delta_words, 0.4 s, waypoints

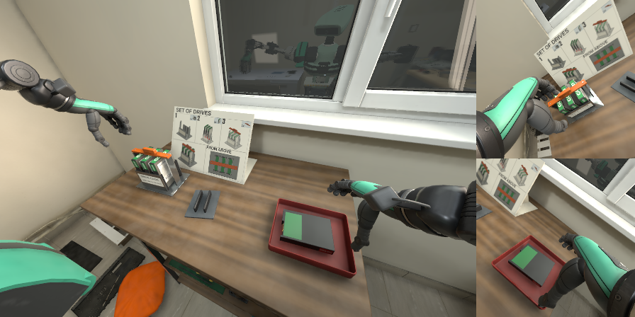R 222 345 216, -21 97 8, 11 -6 99, 96, tips 15 -21 118, 21 120 116, 4 116 120, -13 116 117, -27 105 101. L -404 224 448, 1 100 0, -32 1 -95, 60, tips 15 -9 124, 21 -84 125, 4 -85 125, -13 -85 122, -28 -87 109. Base. Head 22 28. Camera 512, -4 60 80, 100 6 0

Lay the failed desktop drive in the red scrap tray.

R left 1 up 4 near 1 tipright 1 close 1t500500499i500495503m500501500r499500500l499506495 L right 0 open 1t501500500m500500500r500500500 B500500500
